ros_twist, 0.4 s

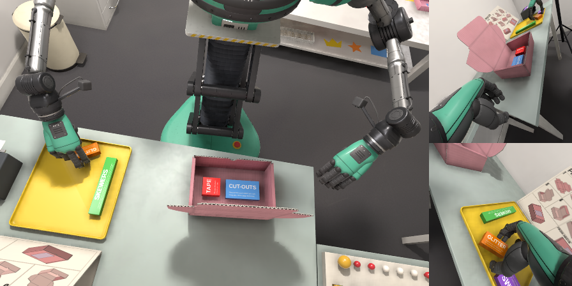R 399 -410 781, 0 -1 -100, 88 47 0, 51, tips 15 13 124, 24 80 125, 6 80 125, -10 40 65, -21 40 59. L 416 296 851, 10 -10 -99, -64 76 -14, 26, tips 15 -26 125, 21 -68 125, 4 -67 126, -12 -67 121, -27 -70 109. Base. Camera 680 -75 1524, -43 7 -90, -6 99 10

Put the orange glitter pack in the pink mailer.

right_twist: {linear: {x: 0.000, y: 0.000, z: 0.000}, angular: {x: 0.00, y: 0.00, z: 0.00}}
right_gripper: {position: 0.040}
right_thumb: {thumb_x: 0.000, thumb_y: 0.000, thumb_z: 0.002}
right_index: {index_x: 0.000, index_y: -0.006, index_z: 0.000}
right_middle: {middle_x: 0.001, middle_y: -0.005, middle_z: 0.002}
right_ring: {ring_x: 0.000, ring_y: -0.002, ring_z: 0.007}
right_little: {little_x: 0.000, little_y: -0.001, little_z: 0.003}
left_twist: {linear: {x: 0.000, y: 0.000, z: 0.000}, angular: {x: 0.00, y: 0.00, z: 0.00}}
left_gripper: {position: 0.026}
left_thumb: {thumb_x: 0.000, thumb_y: 0.000, thumb_z: 0.000}
left_index: {index_x: 0.000, index_y: 0.000, index_z: 0.000}
left_middle: {middle_x: 0.000, middle_y: 0.000, middle_z: 0.000}
left_ring: {ring_x: 0.000, ring_y: 0.000, ring_z: 0.000}
left_little: {little_x: 0.000, little_y: 0.000, little_z: 0.000}
cmd_vel: {linear: {x: 0.000, y: 0.000}, angular: {z: 0.000}}
